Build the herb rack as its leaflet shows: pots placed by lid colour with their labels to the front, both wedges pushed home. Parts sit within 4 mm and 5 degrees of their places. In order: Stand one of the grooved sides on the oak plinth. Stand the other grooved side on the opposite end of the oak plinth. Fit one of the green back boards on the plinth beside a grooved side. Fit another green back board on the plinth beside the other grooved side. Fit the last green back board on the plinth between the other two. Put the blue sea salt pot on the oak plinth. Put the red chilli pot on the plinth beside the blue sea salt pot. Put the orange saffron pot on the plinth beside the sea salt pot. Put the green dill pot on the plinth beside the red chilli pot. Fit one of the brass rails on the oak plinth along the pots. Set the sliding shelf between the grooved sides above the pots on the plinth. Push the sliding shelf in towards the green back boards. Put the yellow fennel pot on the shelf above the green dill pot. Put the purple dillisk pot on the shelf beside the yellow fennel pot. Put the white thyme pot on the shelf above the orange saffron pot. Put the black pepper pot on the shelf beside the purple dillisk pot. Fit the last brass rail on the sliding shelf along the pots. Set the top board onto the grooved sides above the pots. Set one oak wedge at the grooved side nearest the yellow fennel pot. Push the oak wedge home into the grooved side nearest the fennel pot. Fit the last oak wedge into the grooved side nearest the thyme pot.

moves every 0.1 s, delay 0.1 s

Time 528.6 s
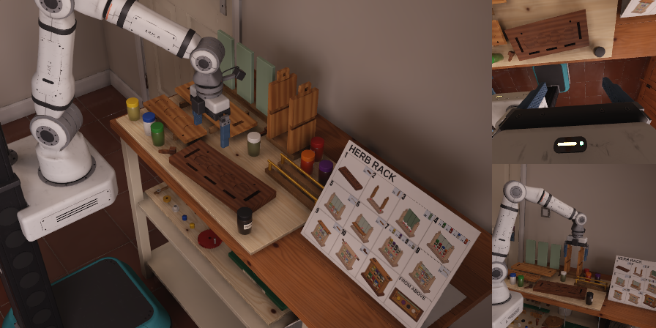C541 R476758575500600499562500421110e391670593

hold
R500498500
R500492500e500492500
R500484500e500483500
R500477500e500478500
R500473500e499478500
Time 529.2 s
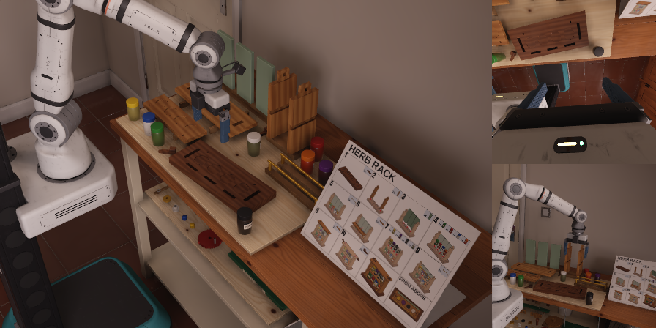C541 R476752575500600499562500421110e391664593

R500473500e499478500
R500477500e500478500
R500479500e500478500
R500479500e500479500
R500479500e500479500
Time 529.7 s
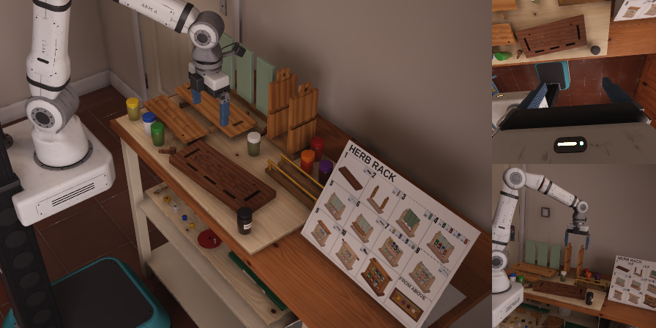C541 R476739575500600499562500421110e390653593

R500479500e500479500
R500480500e500479500
R500484500e501479500
R500490500e502484499
hold
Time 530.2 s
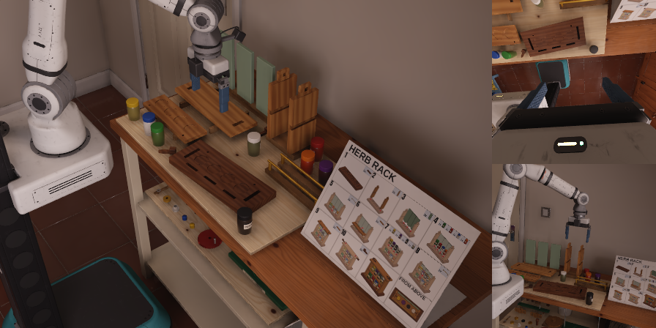C541 R476730575500600499562500421110e391642593

R500500500
hold
hold
hold
R504499504
R510499510500500501500
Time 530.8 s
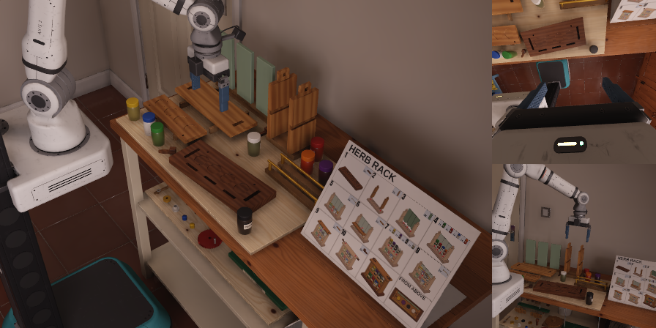C541 R476730575500600499562500421110e391642593

R522502521501500502500
R533507531502500502500
R541510539501500502500
R544511544501500502460
R544511546501500501460
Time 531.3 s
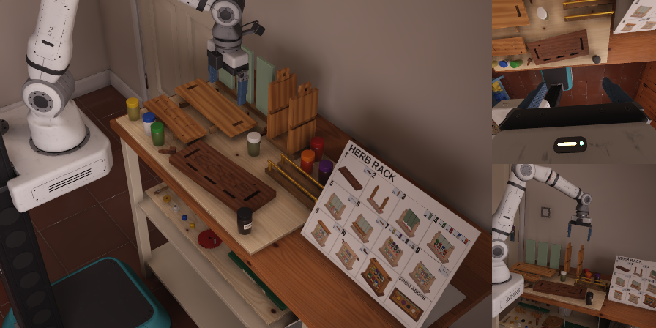C541 R492733590497600501562503421110e408647596

R544511546501500501460
R543512546500500500460
R543513546500500499460
R543514546500500498460
R542515546500500498460
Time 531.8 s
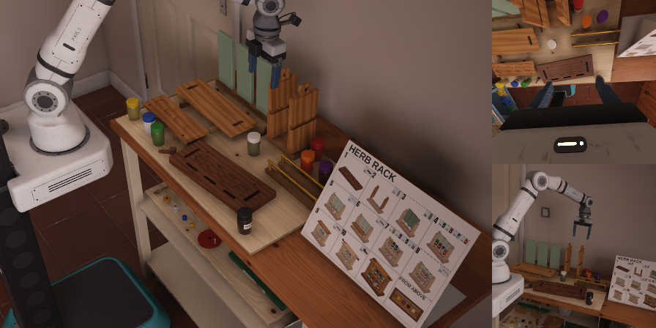C541 R515739615496600501561503421074e430660605

R540518546500500497468
R537521543500500497500
R530524534500500497500
R522525524500500497500
R511522513
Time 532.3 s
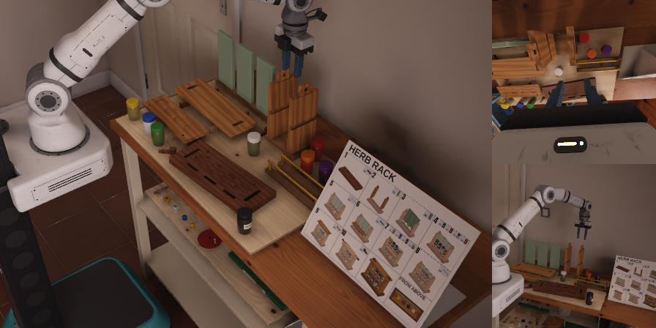C541 R533750636499600500562501421038e446677616

R503516504500500499500
R500508499
R500502499
hold
hold
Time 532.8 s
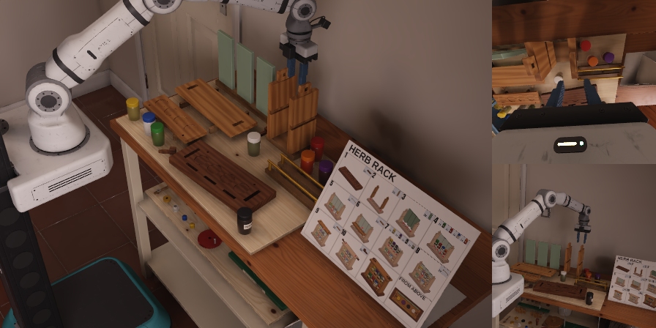C541 R535756638501600500562500421038e447679616

B503500500
B510500500
B518500500
B521500500
B516500500
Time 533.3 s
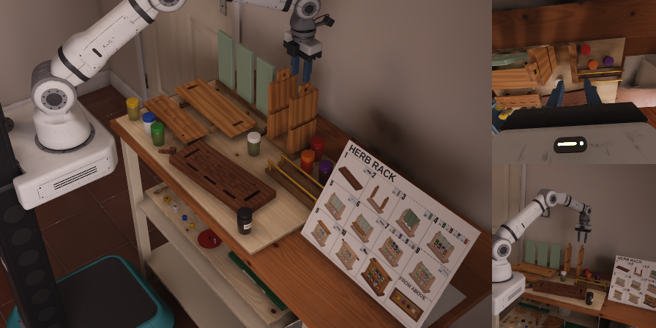C541 R540756642501600500562500421038e452678620

hold
hold
hold
hold
hold
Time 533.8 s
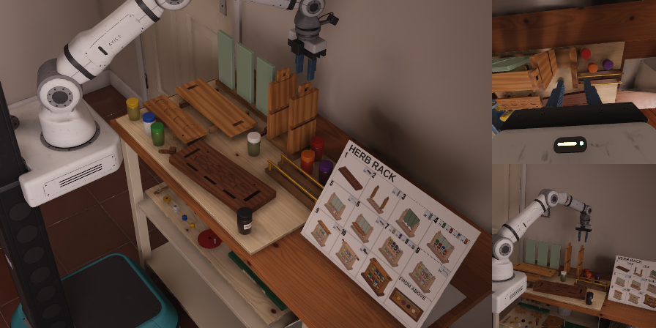C541 R542756643501600500562500421038e453678621

hold
hold
hold
hold
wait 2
R500507500
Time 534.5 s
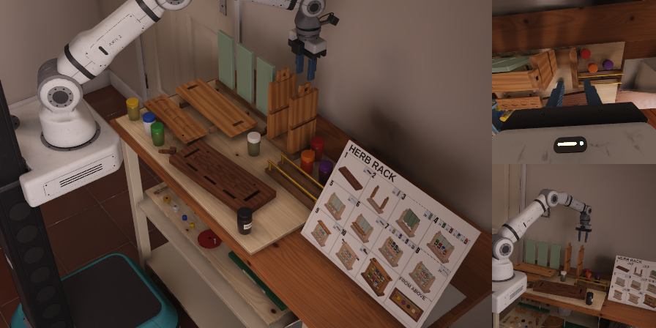C541 R541756643501600500562500421038e453678621

R501514500
R501520500
R501523499
R500529499
R500534500
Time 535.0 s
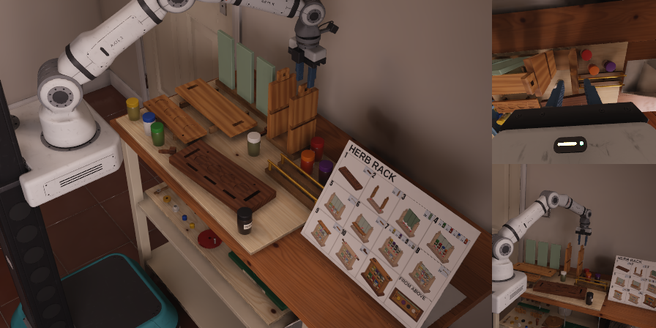C541 R542765643501600500562500421038e456682622

R500534500
R500529500
R499521500
R499514500500500500462
R500506500
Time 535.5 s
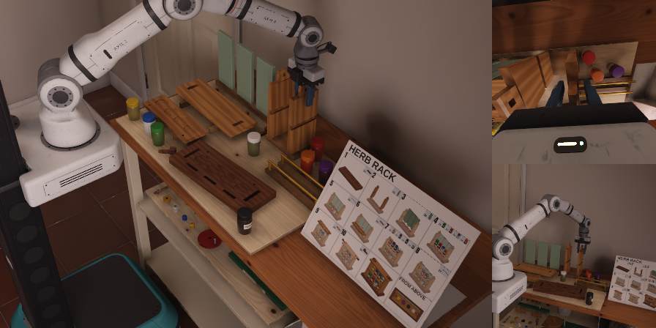C541 R542780643500600500562500421038e459687623

R500502500
hold
hold
hold
R500498500
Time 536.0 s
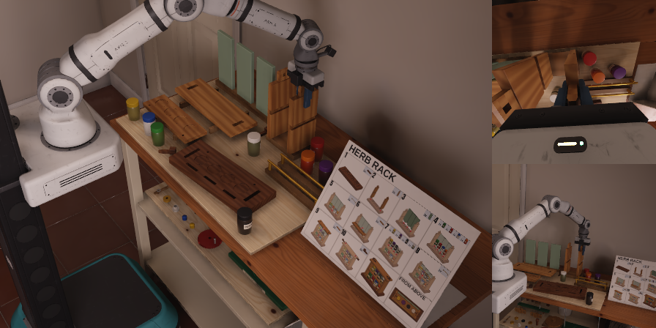C541 R542781643500600500562500421018e459687623

R500491500
R500483499500501500500
R497474496500506499500
R494470492500513499500
R489470485500524500500
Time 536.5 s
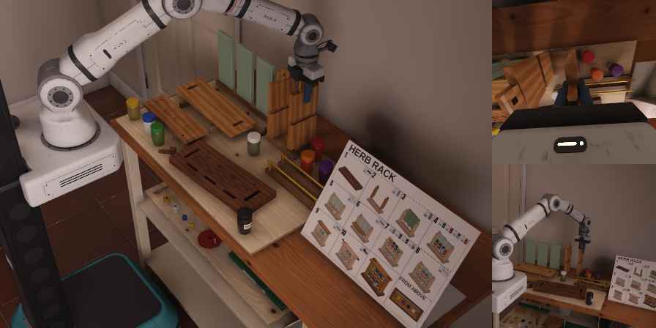C541 R541774642501600500557499418018e456682621

R485475480500532501500
R483482477500537500500
R482489476500538500500
R481494475500538501500
R482496475501538501500
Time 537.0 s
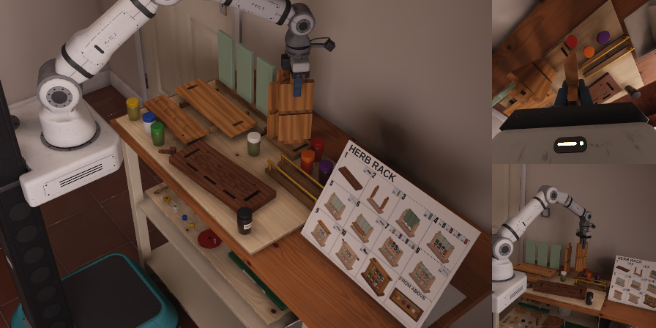C541 R533764631501600500499500400018e448671615

R483498475500538500500
R483499475500538500500
R484500474500538501500
R485500473500538500500
R484501473500538500500
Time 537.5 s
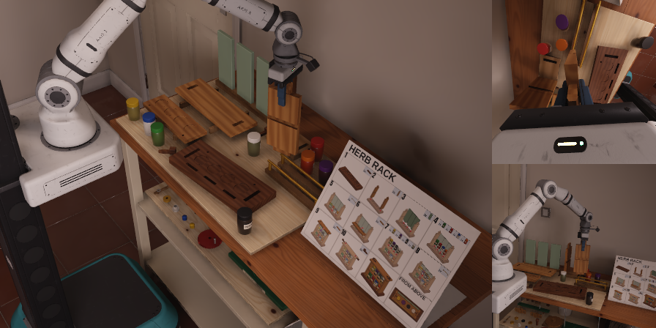C541 R524764617500600500435500424018e441664608

R483500474500538500500
R483500474500538501500
R484501474500538501500
R483501474500538500500
R482501475500538500500
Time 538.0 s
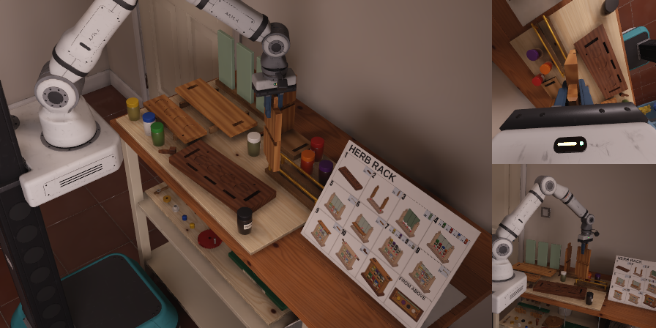C541 R516765603500600500401500484018e436659602

R482502475500537500500
R483503475500537501500
R484504476500536501500
R484505478500534500500
R486509482500529500500
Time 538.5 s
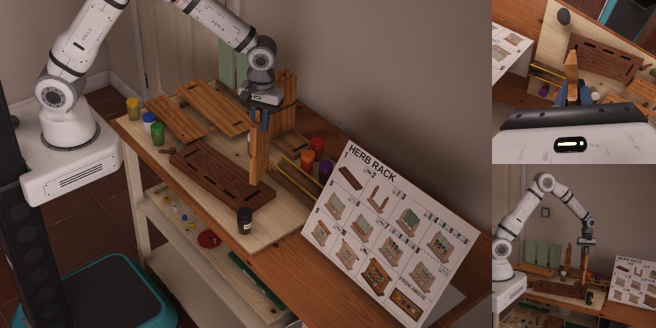C541 R507767590500600500413500550018e431656597

R490513486500522500500
R495515492500512500500
R498514498
R500507500
R500502500
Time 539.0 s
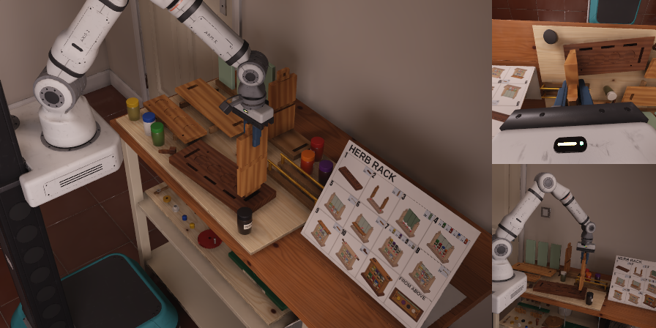C541 R503774586500600501430500571018e432657595

hold
hold
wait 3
R500501501499500501500
R499503501499501501500
R499505501
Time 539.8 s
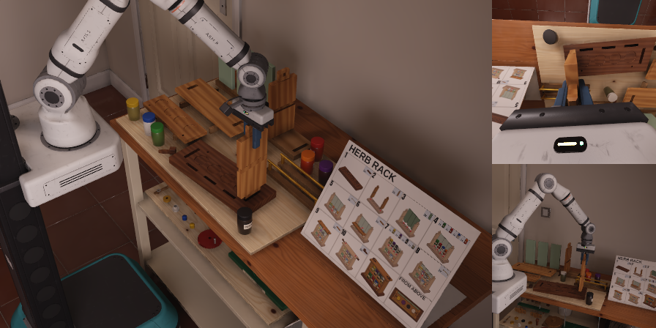C541 R503775586499600500430500571018e433658595

R500506500
R500507500
R500510500
R500514500
R500517500
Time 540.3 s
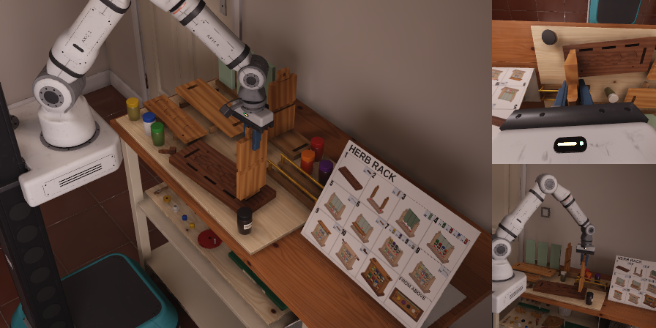C541 R503777586500600500430500571018e434659595

R500515499
hold
hold
hold
R499505500
R499500500
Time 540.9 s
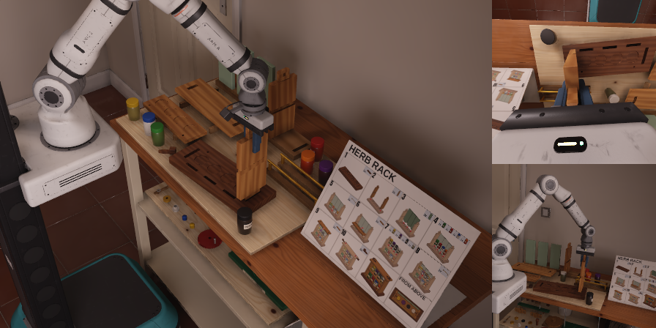C541 R503778586500600500430500572018e435659595

R499495500
R500490499
R500487500
R500490500501499499500
R500494500
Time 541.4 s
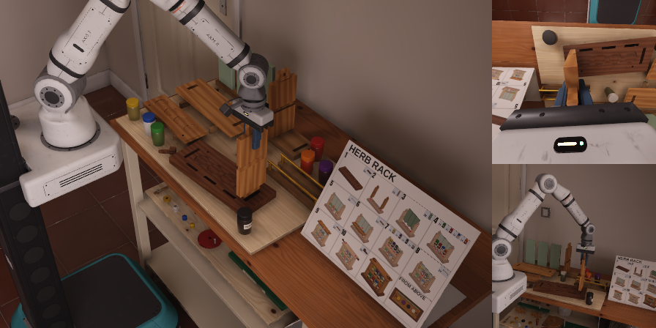C541 R503775586500600500430500571018e433657595

R500498499500500500500
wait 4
R500499500
hold
hold
hold
R500500501500501499500
R500504501
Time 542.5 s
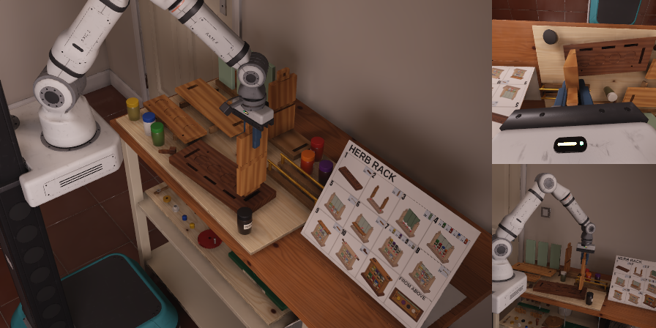C541 R504774585500600500430500571018e432657595

R499507500
R500506500
R500502500
hold
hold
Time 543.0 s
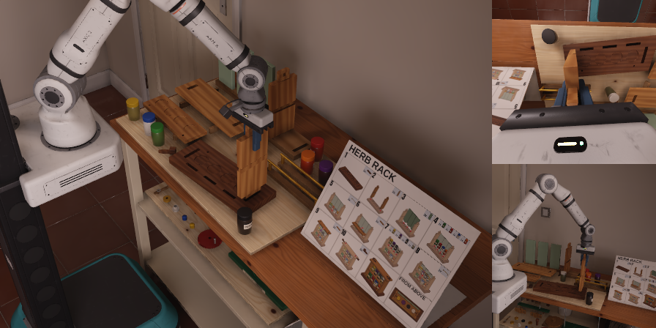C541 R503777586501600500430500572018e433658595

hold
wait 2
R500502500
R500504500501499500500
R500505500
R499505499
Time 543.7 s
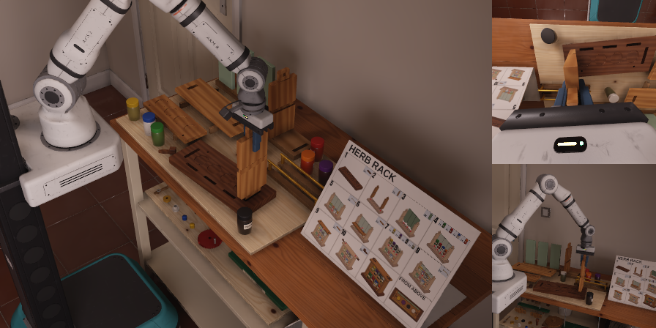C541 R504778586501600501430500571018e434659594

R499507500
R500509500
R500510500500500501500
R500509500
hold
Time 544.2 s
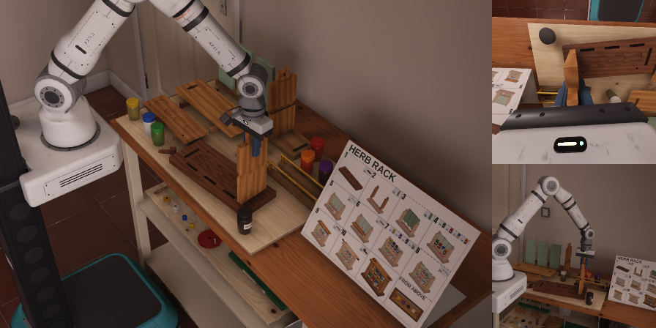C541 R504783586500600501430500571018e437661594

R499501500
hold
hold
R500502500500500500518
hold
hold
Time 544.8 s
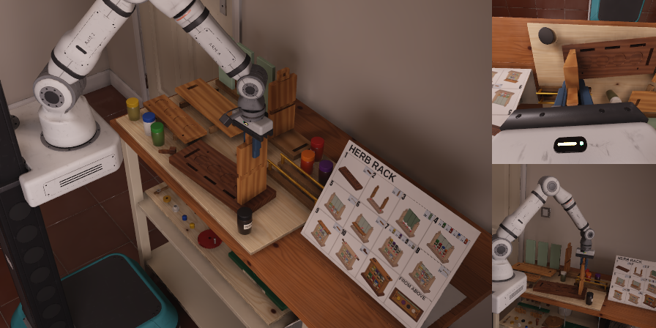C541 R503783586500600500430500571020e437661594

hold
hold
hold
R500495500
R500487500
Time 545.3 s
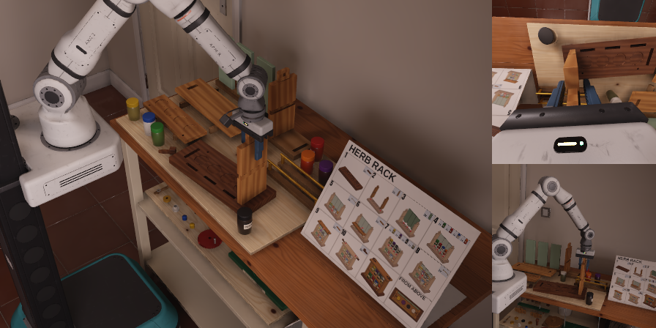C541 R504783586500600500430500571036e437661594

R500477500
R499470500
R502468504
R507471512
R512477521500501501500
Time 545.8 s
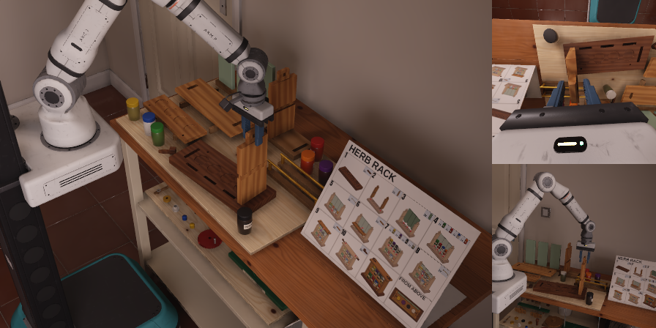C541 R505768588501600500430500571036e430656596

R515483529
R516486537501501501500
R517487546501502501500
R518488553501502502500
R518489556500502502500
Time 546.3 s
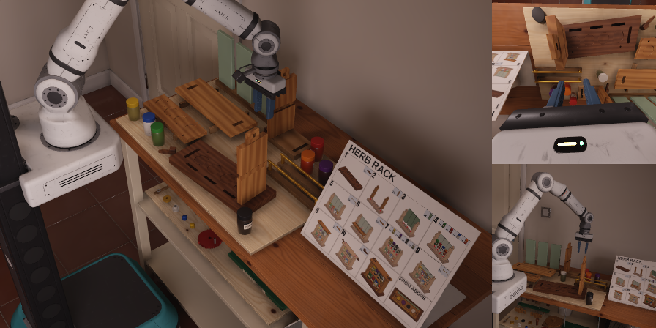C541 R513760609498600501432498573036e433657605

R517489558500502501500
R516490558500502500500
R515491559500503500503
R515492559500503500500
R514494558500503499500
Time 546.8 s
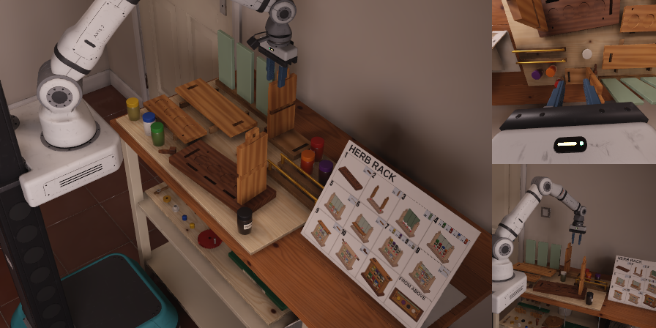C541 R521755640497600500435498576039e439664619

R513497555500503498500
R511503548
R508510537500502499500
R505514523
R502514509
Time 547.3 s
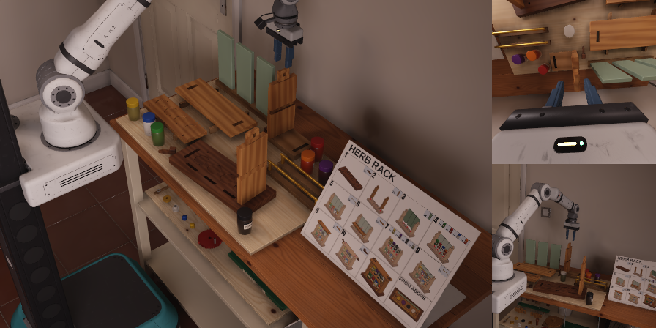C541 R526758662499600499439500579039e445672630

R500510501
R499505499
hold
hold
hold
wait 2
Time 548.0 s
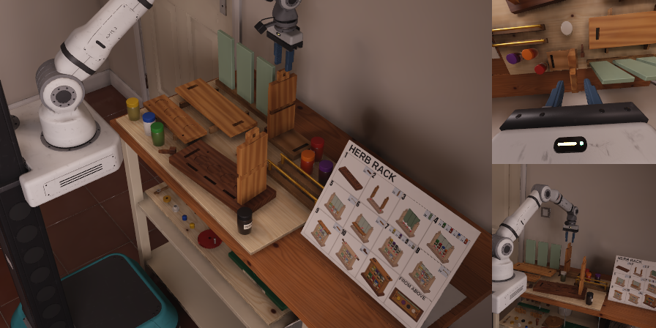C541 R526761663499600500439500579039e445673630

hold
R500506500
R501515500499500499500
R501526500
R500533500
R499534499
R500531499
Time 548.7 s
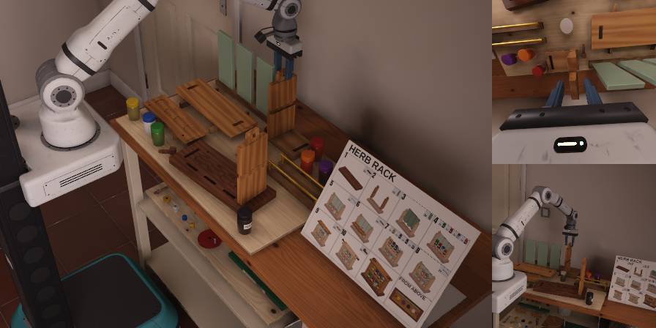C541 R526773663500600499438501579039e449677632

R500522500
R500515500500500500461
R499507500
hold
hold
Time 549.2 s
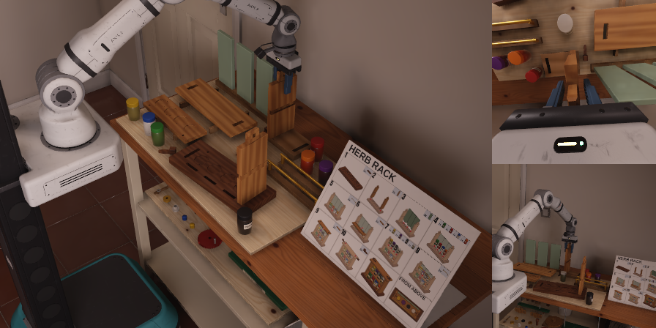C541 R527782663500600499438501579028e451680633

hold
hold
R500498500
R500491500
R499482500
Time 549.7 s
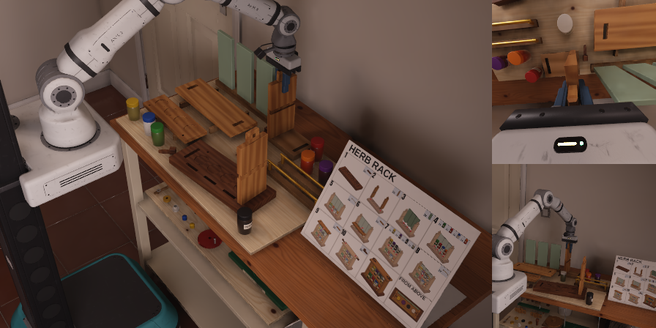C541 R527781663500600499438501579018e450679632

R493474498
R483470496500499500500
R466472491
R450476486500498501500
R441482481500497501500
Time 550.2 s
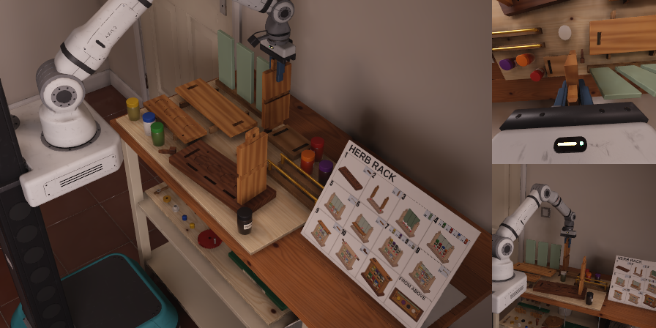C541 R516769660500600499438501578018e438665628

R440488478500497500500
R440494475500497500500
R440496474500497501500
R440498473500497501500
R441500472500497501500
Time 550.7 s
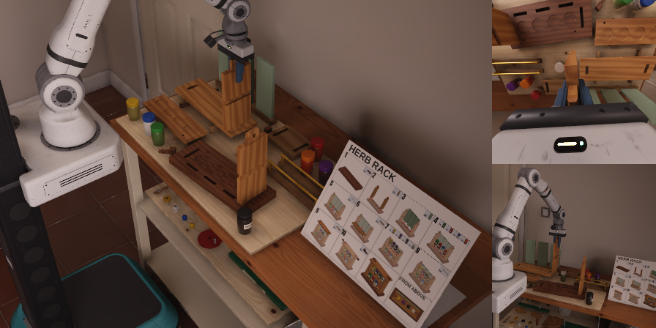C541 R485764648500600499433501574018e415649619

R443503473500497501500
R447507475500498501500
R457513480499498501500
R470518486
R485519493
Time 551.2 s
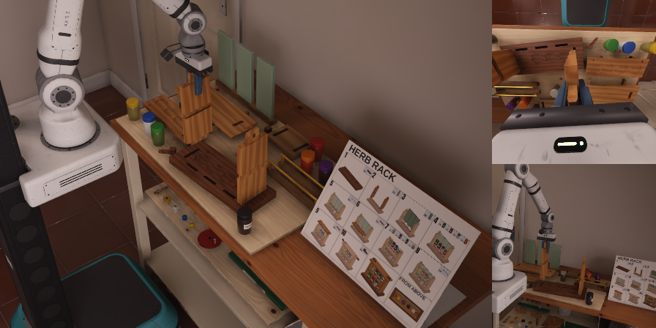C541 R458769635500600499430500571018e400643612

R495516498
R500508500
hold
R500499500
hold
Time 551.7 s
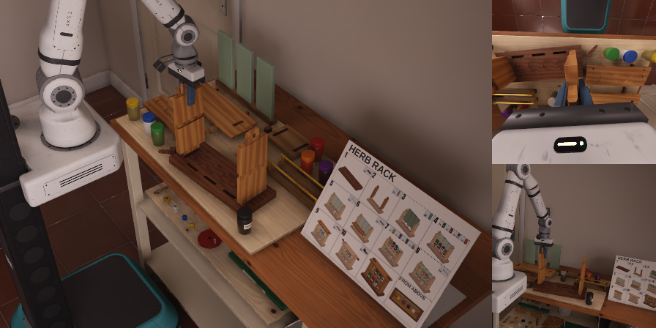C541 R456774634499600499430500571018e403644613

hold
hold
hold
R501501499501499499500
R501504499
R501505499
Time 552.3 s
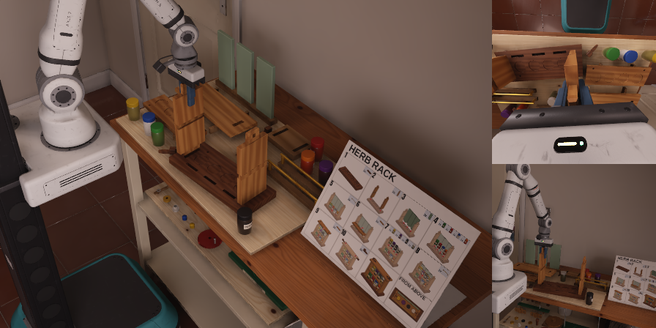C541 R456775634500600500429500570018e403644613

R500506500
R500507500
R500509500
R500510500
R499509500
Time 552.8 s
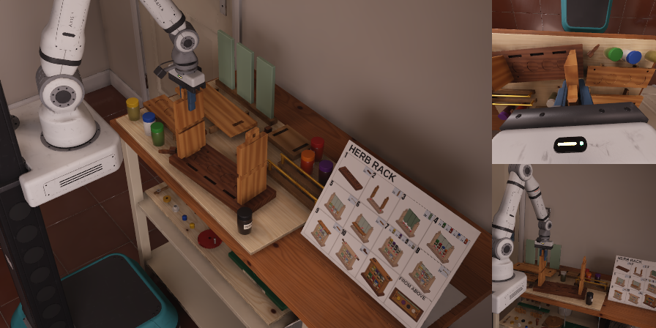C541 R457780634500600500429500571018e407645615

R499505500
hold
hold
R500501500500500500518
hold
hold
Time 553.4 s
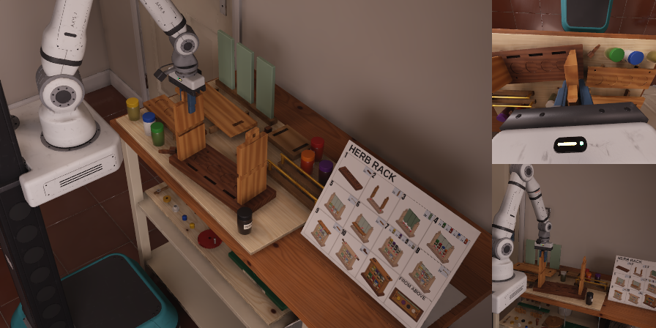C541 R456781634500600500429500571018e408646615

hold
hold
hold
R500495500
R500487500
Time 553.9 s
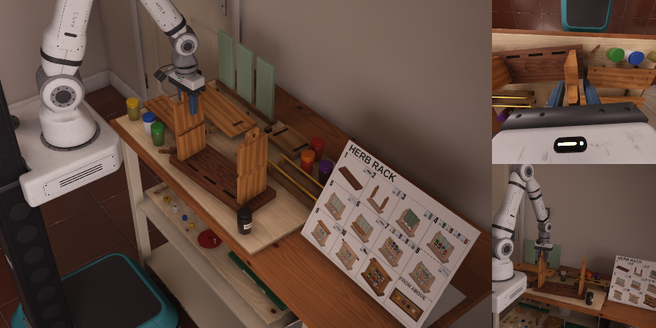C541 R456781634500600500429500571036e408646615

R500476500
R500466500
R504461504500498500500
R511461512500495500500
R517467525500489500500
